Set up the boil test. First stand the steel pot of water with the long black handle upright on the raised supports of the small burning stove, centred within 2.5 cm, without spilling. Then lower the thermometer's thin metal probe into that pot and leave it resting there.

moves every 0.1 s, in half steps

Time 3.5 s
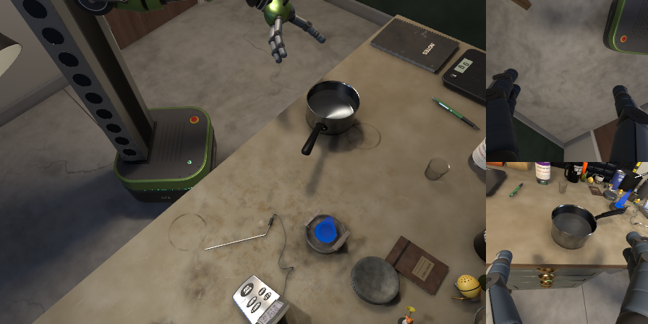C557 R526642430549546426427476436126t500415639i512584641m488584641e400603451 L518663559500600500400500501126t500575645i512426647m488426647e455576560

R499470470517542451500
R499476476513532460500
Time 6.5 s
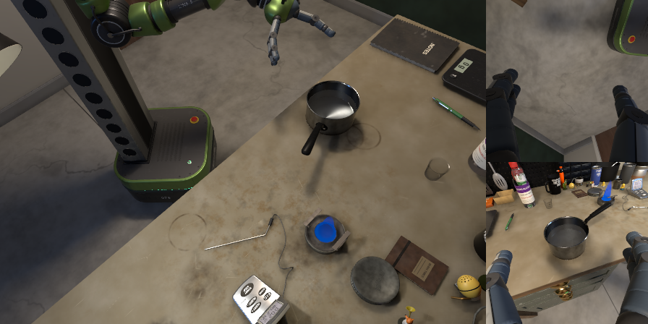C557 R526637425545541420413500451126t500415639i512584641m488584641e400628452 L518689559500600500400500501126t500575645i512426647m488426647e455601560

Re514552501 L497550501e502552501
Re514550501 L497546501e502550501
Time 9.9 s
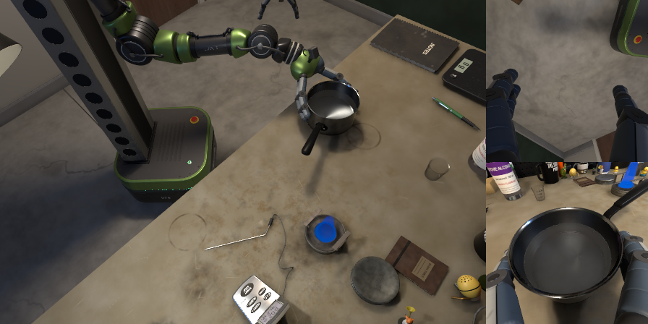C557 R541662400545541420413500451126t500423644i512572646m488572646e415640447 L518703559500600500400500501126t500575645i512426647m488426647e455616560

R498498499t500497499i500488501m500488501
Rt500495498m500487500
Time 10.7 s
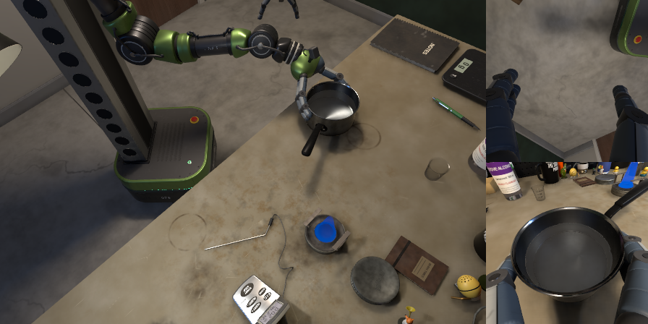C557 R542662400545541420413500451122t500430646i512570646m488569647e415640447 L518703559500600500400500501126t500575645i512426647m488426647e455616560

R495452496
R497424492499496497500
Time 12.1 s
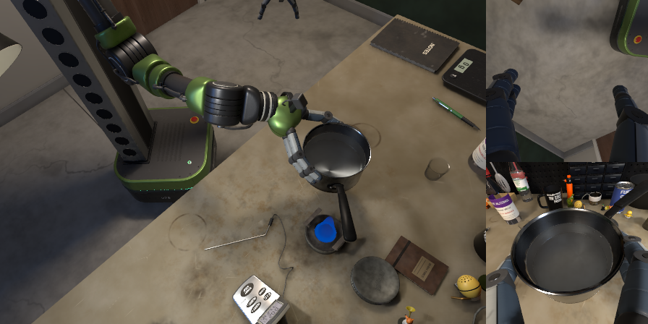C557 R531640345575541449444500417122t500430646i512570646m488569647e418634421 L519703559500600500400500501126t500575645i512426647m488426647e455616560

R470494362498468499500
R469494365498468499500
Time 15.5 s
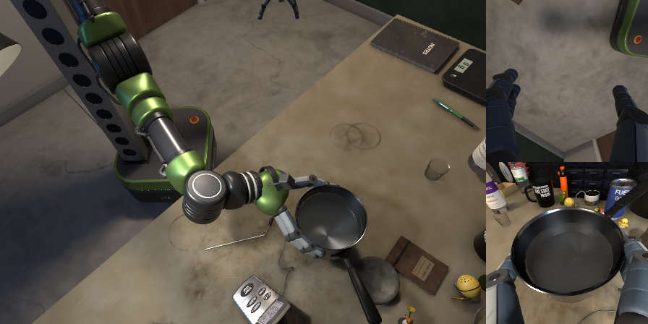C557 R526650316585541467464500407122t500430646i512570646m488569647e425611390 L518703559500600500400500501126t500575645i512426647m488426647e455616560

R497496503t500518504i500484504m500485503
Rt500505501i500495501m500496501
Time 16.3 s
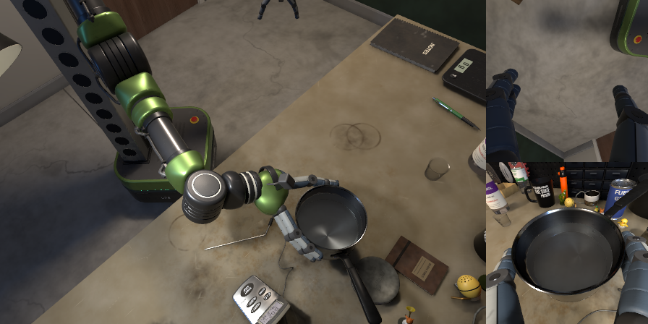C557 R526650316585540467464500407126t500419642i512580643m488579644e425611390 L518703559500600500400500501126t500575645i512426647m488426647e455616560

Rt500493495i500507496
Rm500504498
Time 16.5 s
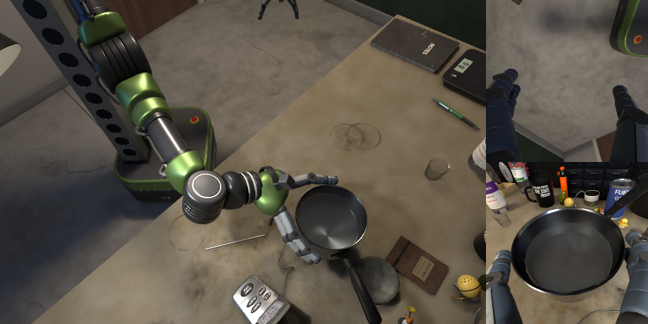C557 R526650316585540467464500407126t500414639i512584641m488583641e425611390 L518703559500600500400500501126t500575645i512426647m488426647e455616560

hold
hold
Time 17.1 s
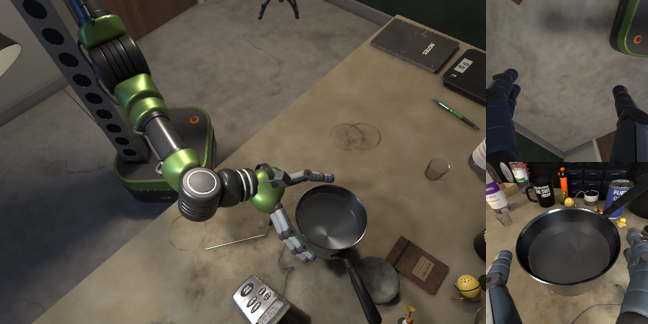C557 R523648317585541467464500407126t500415639i512584641m488585640e424614391 L518703559500600500400500501126t500575645i512426647m488426647e455616560

R414450533
R400444541
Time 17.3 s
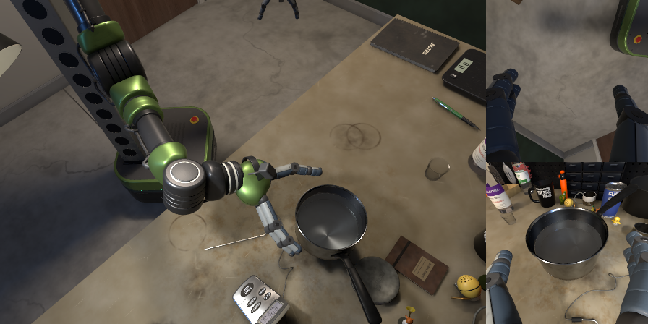C557 R518645319585541467464500407126t500415639i512584641m488585640e419620396 L518703559500600500400500501126t500575645i512426647m488426647e455616560

R400444542
R415452536
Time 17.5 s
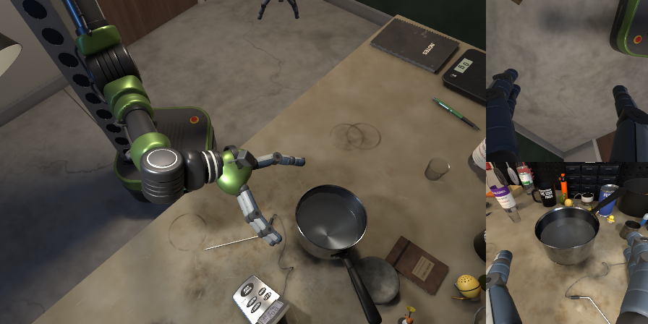C557 R507640323585541467464500407126t500415639i512584641m488585640e414625400 L518703559500600500400500501126t500575645i512426647m488426647e455616560

R436464527
R464478516
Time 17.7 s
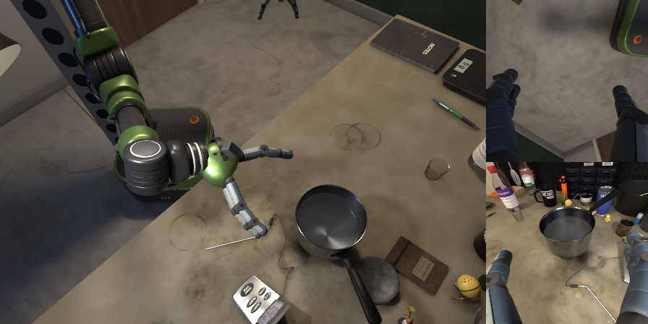C557 R502637325585541467464500407126t500415639i512584641m488585640e410628403 L518703559500600500400500501126t500575645i512426647m488426647e455616560

hold
hold
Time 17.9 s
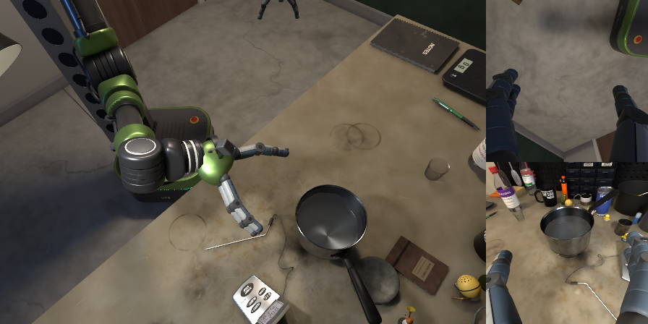C557 R501636326585541467464500407126t500415639i512584641m488585640e409629404 L518703559500600500400500501126t500575645i512426647m488426647e455616560

hold
hold
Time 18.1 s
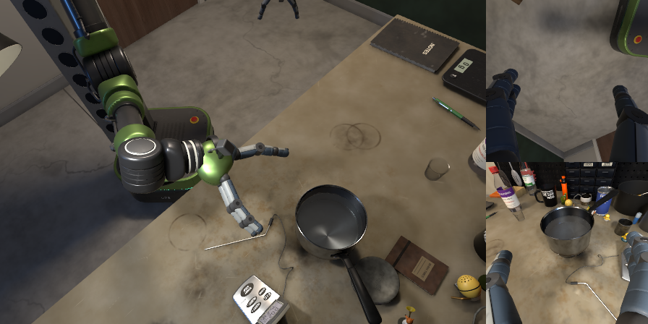C557 R501636326585541467464500407126t500415639i512584641m488585640e409629404 L518703559500600500400500501126t500575645i512426647m488426647e455616560

hold
Ri500499500m500499500
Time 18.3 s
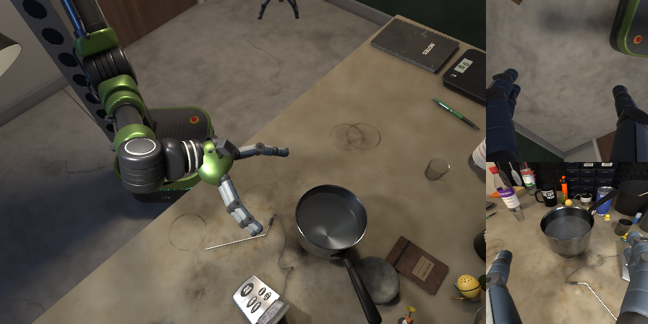C557 R501636326585540467464500407126t500415639i512584641m488585640e409629404 L518703559500600500400500501126t500575645i512426647m488426647e455616560

Rt500503502i500497502m500497502
Rt500506504i500494504m500493504
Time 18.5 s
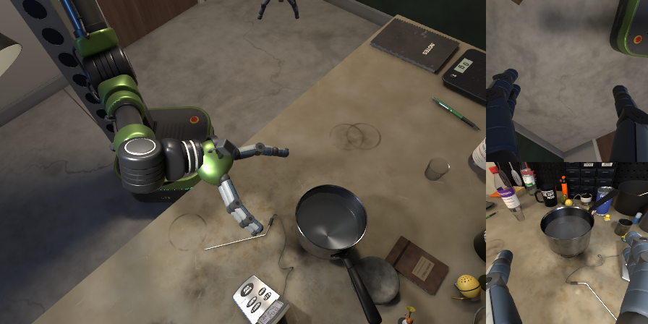C557 R501636326585540467464500407126t500415639i512583641m488583641e409629404 L518703559500600500400500501126t500575645i512426647m488426647e455616560

Rt500509505i500492505m500491505
Rt500507504i500492504m500492504
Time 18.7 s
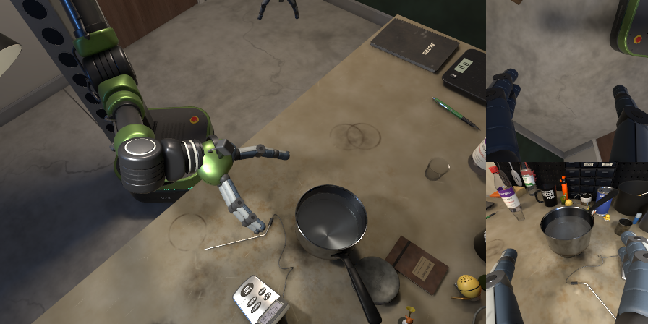C557 R501636326585540467464500407126t500422643i512578645m488577644e409629404 L518703559500600500400500501126t500575645i512426647m488426647e455616560

Rt500505503
Rm500498502
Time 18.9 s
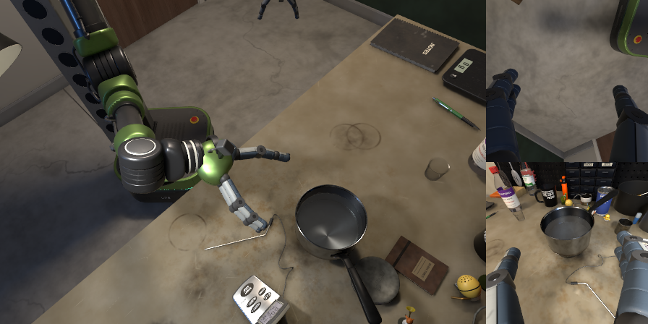C557 R501636326585540467464500407126t500424645i512575646m488574646e409629404 L518703559500600500400500501126t500575645i512426647m488426647e455616560

Rt500501501
hold
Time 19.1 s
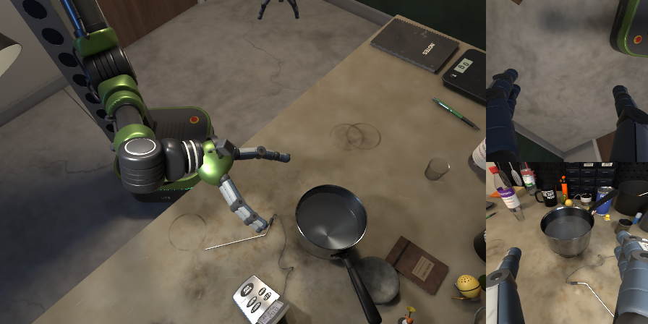C557 R501636326585540467464500407126t500425645i512574646m488575647e409629404 L518703559500600500400500501126t500575645i512426647m488426647e455616560

R497498501496496499500t500509500i500490500m500490500
R497500501491492501500t500512500i500487501m500488500
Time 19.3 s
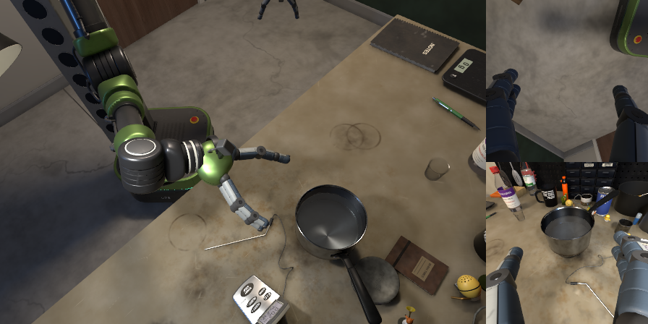C557 R501636326586540467464500407126t500427646i512571647m488571647e409629404 L518703559500600500400500501126t500575645i512426647m488426647e455616560

R496504500482484502500t500511499i500488500m500490499
R493510502471474502500t500511500i500489500m500490500
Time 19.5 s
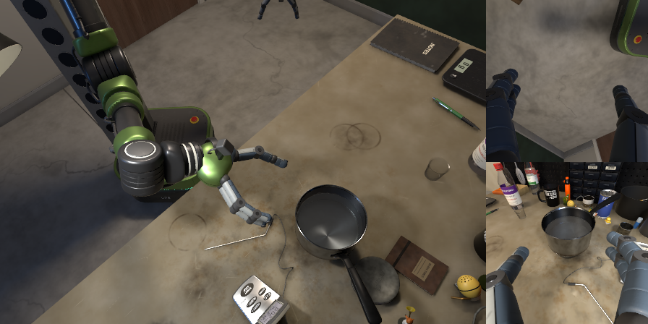C557 R501637326587539470469494405107t500438645i512560647m488562647e410628403 L518703559500600500400500501126t500575645i512426647m488426647e455616560

R491514501462464504500t500512500i500489500m500489500
R491516501453456505500t500512500i500489500m500488500
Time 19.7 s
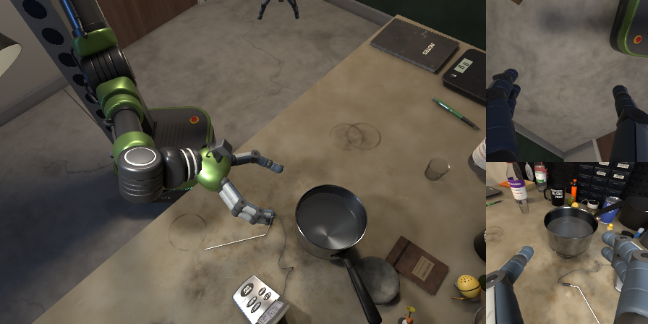C557 R501638326590536475480483404092t500445646i512553647m488555647e410627401 L518703559500600500400500501126t500575645i512426647m488426647e455616560

R490518498446452507500t500511500i500489500m500489500
R490518498444448506500t500511495i500489495m500489496
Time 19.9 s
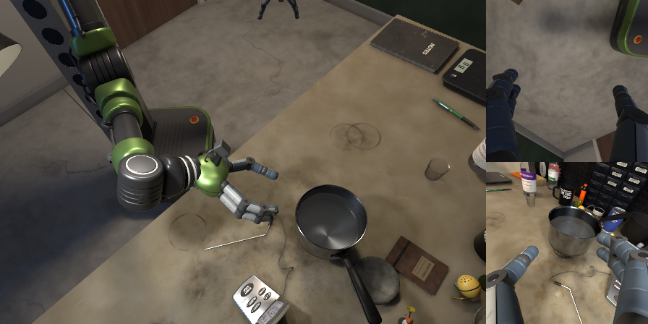C557 R500640325592534482494467406078t500452645i512547647m488548647e411624398 L518703559500600500400500501126t500575645i512426647m488426647e455616560

R489518500443446508500t500512490i500488490m500488491
R489518500443446508500t500513485i500487485m500487486
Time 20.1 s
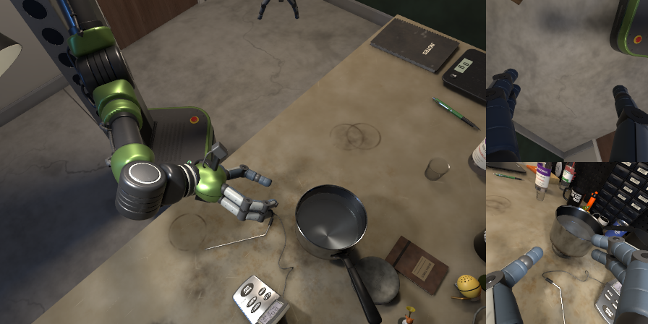C557 R499642325594534491509452413061t500460639i512538640m488538641e412621394 L518703559500600500400500501126t500575645i512426647m488426647e455616560

R489516502443446508500t500512489i500489489m500488488
R489514500445444509500t500511493i500490493m500489492
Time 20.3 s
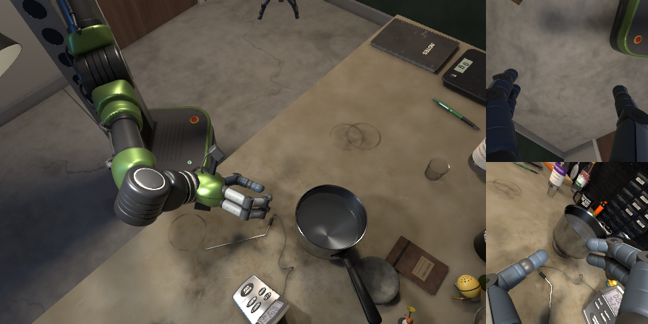C557 R499644325594535500523439424045t500468631i512530632m488531632e414619391 L518703559500600500400500501126t500575645i512426647m488426647e455616560

R489512502445444509500t500510498i500490498m500490497
R489512500447442509500t500507499i500489499m500489499
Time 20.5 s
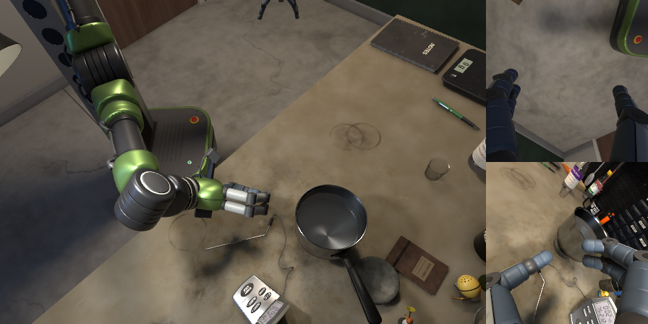C557 R498645325592538509535429439033t500474630i512524631m488525631e415615389 L518703559500600500400500501126t500575645i512426647m488426647e455616560

R487512501447442509500t500506500i500495500m500495500
R487510499446442511500t500505500i500495500m500495500
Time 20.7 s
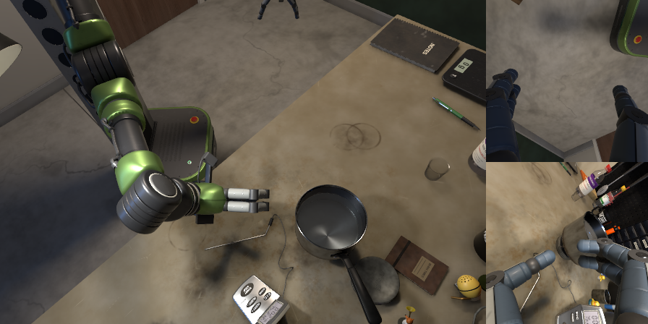C557 R497646325589542518546422458026t500478630i512520631m488521631e417612386 L518703559500600500400500501126t500575645i512426647m488426647e455616560

R487510499448442512500t500504498i500498499m500498499
R487508499448440512500t500502500i500498500m500498500
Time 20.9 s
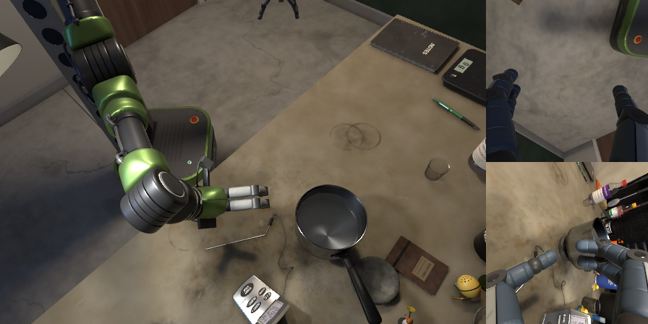C557 R496648325583549526554419478022t500480629i512519630m488519630e419610385 L518703559500600500400500501126t500575645i512426647m488426647e455616560

R487508499450440513500t500504498i500497499m500497499
R488510497450440513500t500499500i500500501m500500501
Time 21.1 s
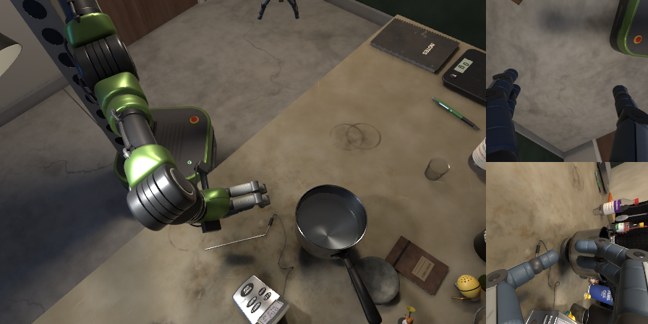C557 R495649325577555533559419500019t500482628i512517630m488518630e421607384 L518703559500600500400500501126t500575645i512426647m488426647e455616560

R491510496452440513500t500500501m500500501
R493512497451440515500
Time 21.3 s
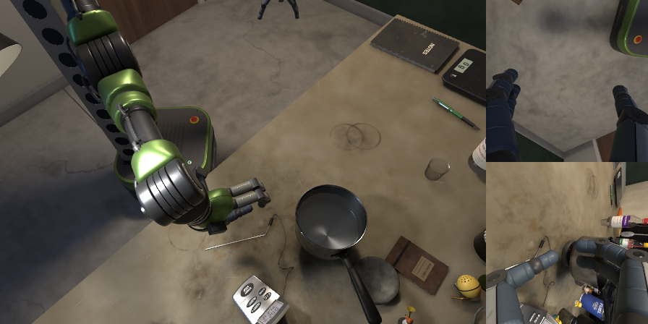C557 R494650325568563537560423521021t500481629i512518631m488518631e423606384 L518703559500600500400500501126t500575645i512426647m488426647e455616560

R493510495453438516500
R493512495453438516500
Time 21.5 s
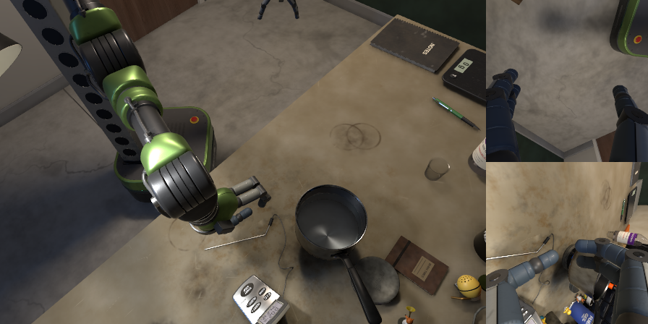C557 R493651324561569539558428537021t500481630i512518631m488518631e426605384 L518703559500600500400500501126t500575645i512426647m488426647e455616560

R494512493455438517500
R493514491455438517500
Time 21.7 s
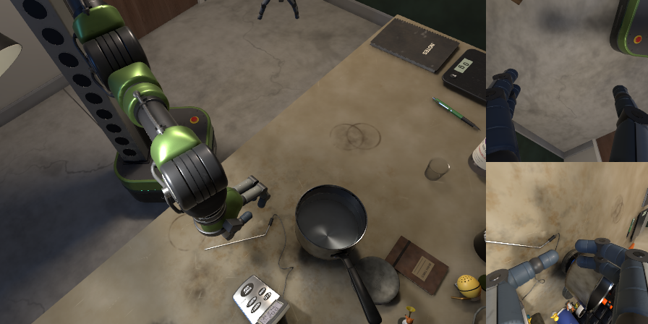C557 R493653323548579539551439561021t500481630i512518631m488518631e428604385 L518703559500600500400500501126t500575645i512426647m488426647e455616560

R495514491455438517500
R495514490455438517500
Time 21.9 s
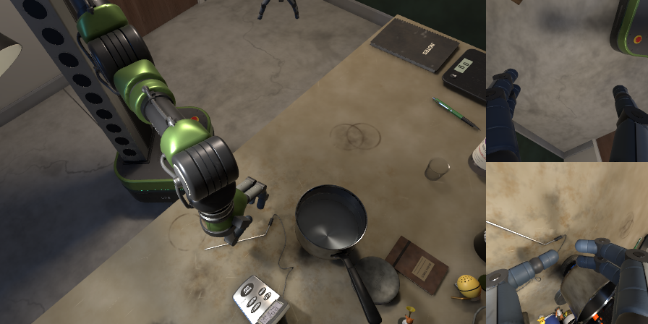C557 R492655322537586536541450576021t500481630i512518631m488518631e429605386 L518703559500600500400500501126t500575645i512426647m488426647e455616560

R496516488454438519500
R497518486456438519500
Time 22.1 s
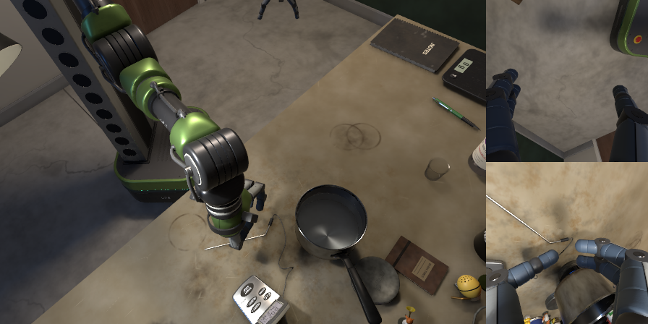C557 R492656321526592530528463588021t500481630i512518631m488518631e431606389 L518703559500600500400500501126t500575645i512426647m488426647e455616560

R497518486456438519500
R498520484456438519500
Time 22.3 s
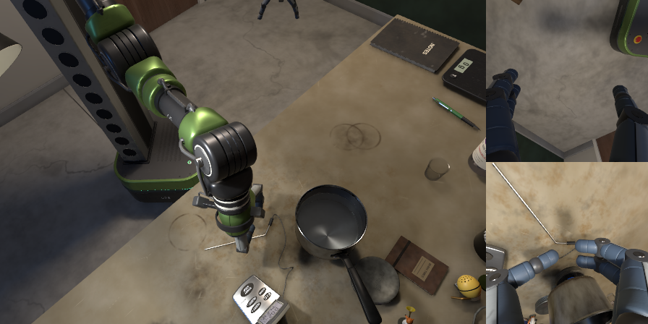C557 R491658319516596522513475596021t500481630i512518631m488518631e432608391 L518703559500600500400500501126t500575645i512426647m488426647e455616560

R498522482459440518500
R498526482461444517500
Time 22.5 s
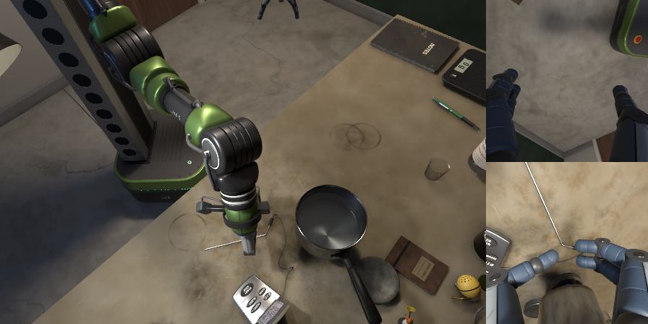C557 R491660317507599513497487599021t500481630i512518631m488518631e432611394 L518703559500600500400500501126t500575645i512426647m488426647e455616560

R499534487469454514500
R497546490477468510500
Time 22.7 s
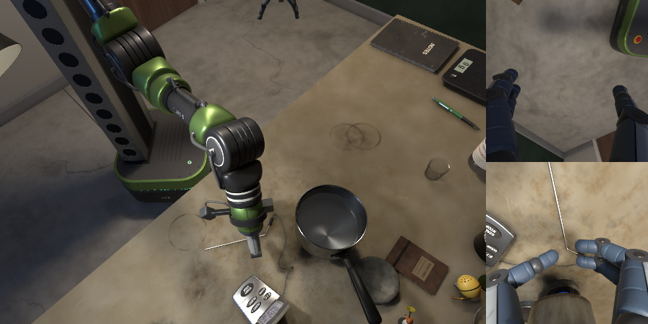C557 R491663316503600506487494599021t500481630i512518631m488518631e431613396 L518703559500600500400500501126t500575645i512426647m488426647e455616560

R498548495487480506500
R496544499
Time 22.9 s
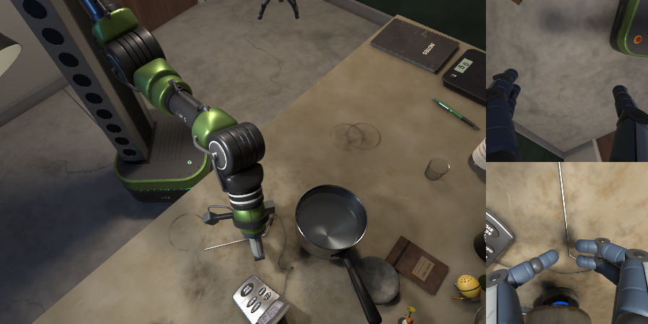C557 R491668315500600501479499598021t500481630i512518631m488518631e431614398 L518703559500600500400500501126t500575645i512426647m488426647e455616560

R497530501
R497516501498500499500
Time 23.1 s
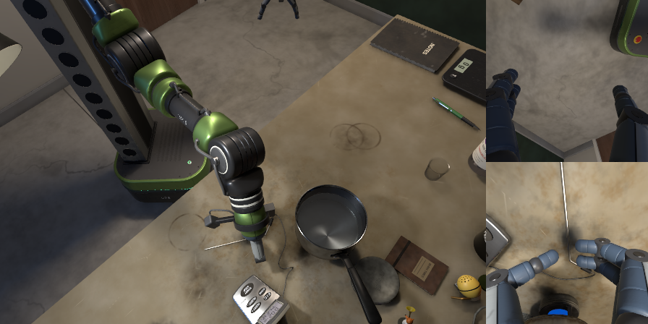C557 R491670315500600501478499598021t500481630i512518631m488518631e431615398 L518703559500600500400500501126t500575645i512426647m488426647e455616560

hold
hold
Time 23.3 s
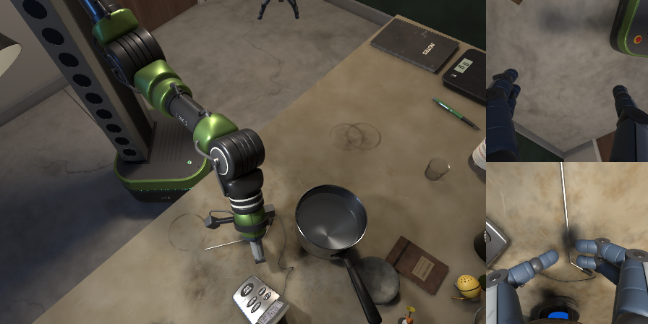C557 R491671315500600500478500598021t500481630i512518631m488518631e431615398 L518703559500600500400500501126t500575645i512426647m488426647e455616560

hold
hold
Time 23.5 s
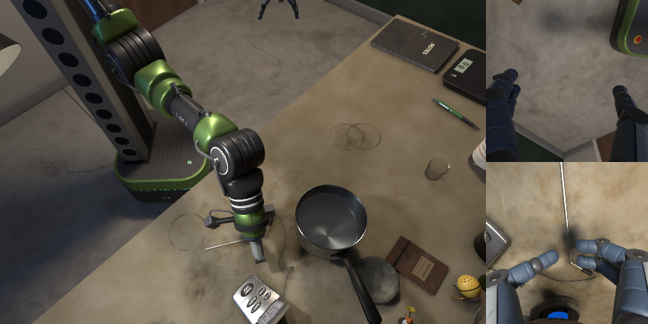C557 R491671315500600500478500598021t500481630i512518631m488518631e431615398 L518703559500600500400500501126t500575645i512426647m488426647e455616560

hold
hold
